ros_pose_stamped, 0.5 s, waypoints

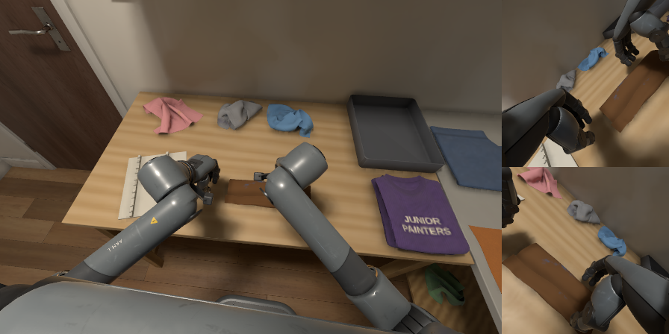R 463 -34 76, -16 -3 -99, 98 11 -16, 62, tips 16 7 123, 27 86 124, 6 86 124, -16 86 121. L 437 172 87, 4 -1 -100, -98 20 -4, 14, tips 17 -31 124, 25 -62 124, 6 -62 124, -14 -62 121. Base. Head 8 55. Camera 121 10 649, 57 8 -82, 14 -99 0
right_pose: {position: {x: 0.4628, y: -0.0336, z: 0.0756}, orientation: {x: -0.664, y: -0.743, z: 0.064, w: 0.052}}
right_gripper: {position: 0.0619}
right_thumb: {thumb_x: 0.0164, thumb_y: 0.0075, thumb_z: 0.1233}
right_index: {index_x: 0.0271, index_y: 0.0860, index_z: 0.1242}
right_middle: {middle_x: 0.0056, middle_y: 0.0858, middle_z: 0.1243}
right_ring: {ring_x: -0.0161, ring_y: 0.0863, ring_z: 0.1212}
left_pose: {position: {x: 0.4369, y: 0.1724, z: 0.0865}, orientation: {x: -0.634, y: 0.773, z: -0.014, w: 0.013}}
left_gripper: {position: 0.0139}
left_thumb: {thumb_x: 0.0169, thumb_y: -0.0312, thumb_z: 0.1235}
left_index: {index_x: 0.0248, index_y: -0.0616, index_z: 0.1244}
left_middle: {middle_x: 0.0056, middle_y: -0.0617, middle_z: 0.1245}
left_ring: {ring_x: -0.0139, ring_y: -0.0620, ring_z: 0.1213}
base: {forward: 0.0000, left: 0.0000, turn_left: 0.000}
head: {pan: 0.139, tilt: 0.961}

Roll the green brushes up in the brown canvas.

right_pose: {position: {x: 0.4798, y: 0.0050, z: 0.0620}, orientation: {x: -0.685, y: -0.709, z: 0.122, w: 0.115}}
right_gripper: {position: 0.0617}
right_thumb: {thumb_x: 0.0166, thumb_y: 0.0081, thumb_z: 0.1233}
right_index: {index_x: 0.0269, index_y: 0.0862, index_z: 0.1242}
right_middle: {middle_x: 0.0056, middle_y: 0.0860, middle_z: 0.1243}
right_ring: {ring_x: -0.0158, ring_y: 0.0866, ring_z: 0.1212}
left_pose: {position: {x: 0.4357, y: 0.2105, z: 0.0910}, orientation: {x: -0.604, y: 0.797, z: -0.004, w: 0.004}}
left_gripper: {position: 0.0141}
left_thumb: {thumb_x: 0.0167, thumb_y: -0.0312, thumb_z: 0.1231}
left_index: {index_x: 0.0246, index_y: -0.0618, index_z: 0.1244}
left_middle: {middle_x: 0.0056, middle_y: -0.0619, middle_z: 0.1246}
left_ring: {ring_x: -0.0136, ring_y: -0.0621, ring_z: 0.1213}
